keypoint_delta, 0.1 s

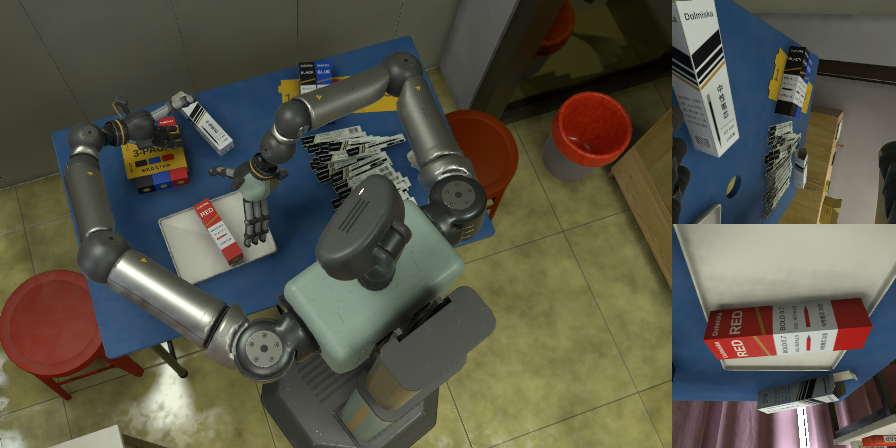R -158 1625 609, -46 83 -30, 54 0 -84, 126, tips 0 -99 128, 23 98 132, 0 97 132, -23 98 132. L -282 1589 818, 80 40 44, 36 -91 19, 126, tips 0 76 145, 23 -74 147, 0 -74 147, -23 -74 147. Base. Camera 1734, 5 94 33, 100 -5 0

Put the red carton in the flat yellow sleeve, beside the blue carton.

R495503491498499498501499500t500500500i500499500m500501500r500500500 L500500500500500500500500500 B500500500
